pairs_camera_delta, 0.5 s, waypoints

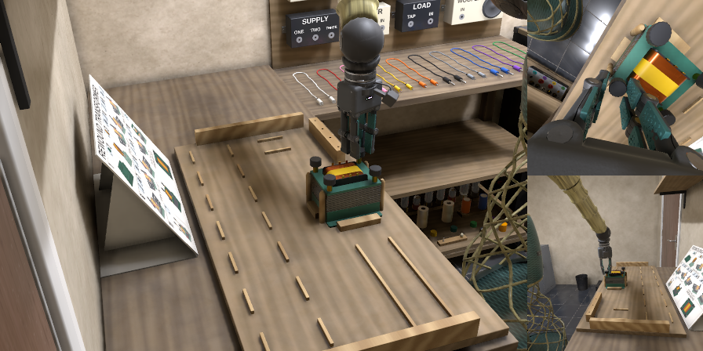R 203 -66 1260, 5 86 50, -82 32 -47, 28. Camera 728, -5 -86 -51

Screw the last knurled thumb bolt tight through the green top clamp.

position x=+0 y=+6 z=-9 rotation rx=+0.1 ry=-0.4 rz=-0.5 grip=-1
